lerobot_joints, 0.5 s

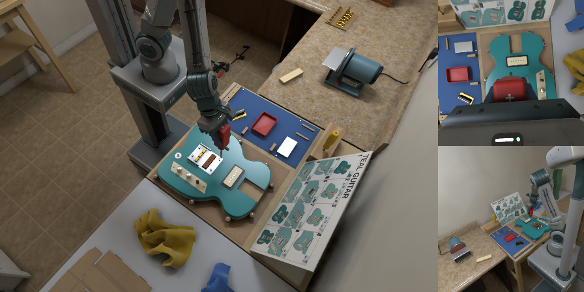R joints -21 20 -53 122 47 35 -63, 498 -165 223, 35 0 -94, -1 -100 0, 42. Torso joints 607. Base. Camera 747 -555 988, -28 41 -87, 82 58 1
{"j1.pos": -20.9, "j2.pos": 20.0, "j3.pos": -52.7, "j4.pos": 122.3, "j5.pos": 46.8, "j6.pos": 35.2, "j7.pos": -63.4, "grip.pos": 38, "t1.pos": 606.9, "forward.pos": 0.0, "left.pos": 0.0, "turn_left.pos": 0.0}

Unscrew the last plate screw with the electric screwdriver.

{"j1.pos": -20.4, "j2.pos": 19.6, "j3.pos": -52.2, "j4.pos": 123.3, "j5.pos": 47.4, "j6.pos": 34.3, "j7.pos": -64.5, "grip.pos": 29, "t1.pos": 606.9, "forward.pos": 0.0, "left.pos": 0.0, "turn_left.pos": 0.0}
